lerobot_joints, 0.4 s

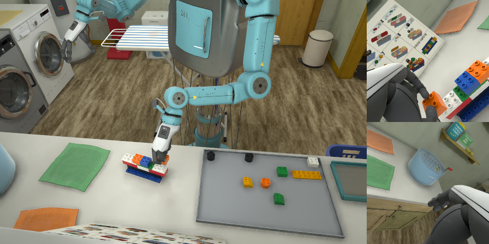R joints 30 45 -18 116 38 -89 30, 476 -308 282, 0 0 -100, 100 0 0, 96, tips 15 -12 123, 21 106 124, 4 106 125. L joints 22 21 -29 92 0 -77 52, 507 247 99, -1 1 -100, -92 -40 0, 9, tips 17 -30 106, 18 -62 108, 6 -45 63. Torso joints 509. Base. Camera 823 729 794, -48 -56 -68, -73 68 -5
{"right_j1.pos": 29.7, "right_j2.pos": 45.1, "right_j3.pos": -18.0, "right_j4.pos": 115.8, "right_j5.pos": 38.3, "right_j6.pos": -89.0, "right_j7.pos": 30.2, "right_grip.pos": 100, "right_thumb_x.pos": 15.0, "right_thumb_y.pos": -12.0, "right_thumb_z.pos": 123.1, "right_index_x.pos": 21.2, "right_index_y.pos": 105.6, "right_index_z.pos": 124.3, "right_middle_x.pos": 4.0, "right_middle_y.pos": 106.3, "right_middle_z.pos": 125.3, "left_j1.pos": 22.4, "left_j2.pos": 21.5, "left_j3.pos": -29.3, "left_j4.pos": 91.6, "left_j5.pos": -0.4, "left_j6.pos": -77.1, "left_j7.pos": 52.4, "left_grip.pos": 9, "left_thumb_x.pos": 17.4, "left_thumb_y.pos": -30.0, "left_thumb_z.pos": 106.1, "left_index_x.pos": 18.0, "left_index_y.pos": -61.8, "left_index_z.pos": 107.9, "left_middle_x.pos": 6.3, "left_middle_y.pos": -45.1, "left_middle_z.pos": 62.6, "t1.pos": 508.6, "forward.pos": 0.0, "left.pos": 0.0, "turn_left.pos": 0.0}

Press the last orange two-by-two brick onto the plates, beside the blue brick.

{"right_j1.pos": 29.6, "right_j2.pos": 45.1, "right_j3.pos": -17.9, "right_j4.pos": 115.8, "right_j5.pos": 38.3, "right_j6.pos": -88.9, "right_j7.pos": 30.2, "right_grip.pos": 100, "right_thumb_x.pos": 15.0, "right_thumb_y.pos": -12.0, "right_thumb_z.pos": 123.1, "right_index_x.pos": 21.2, "right_index_y.pos": 105.6, "right_index_z.pos": 124.3, "right_middle_x.pos": 4.0, "right_middle_y.pos": 106.3, "right_middle_z.pos": 125.3, "left_j1.pos": 26.1, "left_j2.pos": 17.5, "left_j3.pos": -31.2, "left_j4.pos": 85.5, "left_j5.pos": -1.3, "left_j6.pos": -74.7, "left_j7.pos": 51.6, "left_grip.pos": 0, "left_thumb_x.pos": 16.5, "left_thumb_y.pos": -31.0, "left_thumb_z.pos": 105.1, "left_index_x.pos": 18.9, "left_index_y.pos": -57.8, "left_index_z.pos": 105.7, "left_middle_x.pos": 6.3, "left_middle_y.pos": -44.4, "left_middle_z.pos": 63.2, "t1.pos": 508.6, "forward.pos": -0.1, "left.pos": 0.1, "turn_left.pos": 0.0}
